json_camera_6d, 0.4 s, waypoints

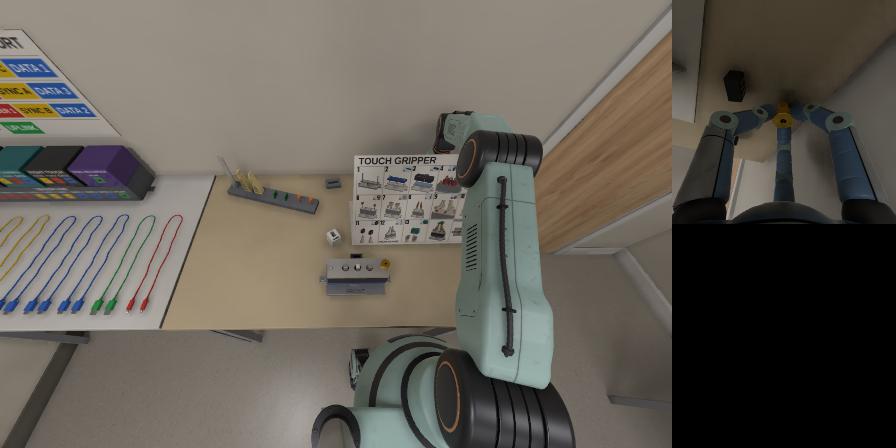R 381 -193 917, 12 42 90, -3 -90 42, 19, tips 0 -19 146, 16 8 146, -14 8 146. Base. Head 0 58. Camera 705, 0 -53 -85
{"arm": {"position": [0.381, -0.193, 0.917], "rotation": [-0.992, 0.075, 0.097, -0.027, -0.905, 0.425], "gripper": 0.019, "thumb": [0.000, -0.019, 0.146], "index": [0.016, 0.008, 0.146], "middle": [-0.014, 0.008, 0.146]}, "base": [0.000, 0.000, 0.000], "head": [-0.002, 1.012]}

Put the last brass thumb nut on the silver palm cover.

{"arm": {"position": [0.381, -0.209, 0.891], "rotation": [-0.992, 0.075, 0.097, -0.027, -0.905, 0.424], "gripper": 0.004, "thumb": [0.000, -0.012, 0.143], "index": [0.006, 0.003, 0.142], "middle": [-0.006, 0.003, 0.142]}, "base": [0.000, 0.000, 0.000], "head": [-0.001, 1.012]}
